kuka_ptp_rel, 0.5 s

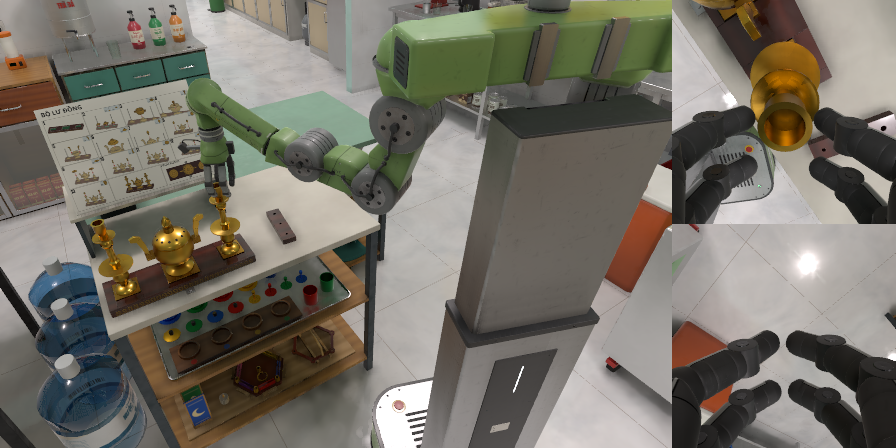R joints 44 -13 49 94 117 158 5, 388 -465 206, 22 -10 -97, 42 91 0, 3, tips 19 -10 146, 18 10 146, -18 10 147, -18 -10 147. L joints 49 16 70 25 121 146 -119, 417 586 250, -1 0 -100, 98 -20 -1, 37, tips 19 26 146, 18 -26 147, -18 -26 147, -18 26 146. Torso joints 773. Base. Camera -648 470 901, 78 -14 -61, -20 -98 -3

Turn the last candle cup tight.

R: PTP_REL {A1 0.03, A2 -1.37, A3 2.77, A4 -1.78, A5 1.09, A6 -1.21, A7 1.03}
R: GRIP(3.6)
L: PTP_REL {A1 -0.82, A2 6.74, A3 -11.35, A4 6.53, A5 -3.64, A6 4.42, A7 59.85}
SET_torso({t1 -2.4})
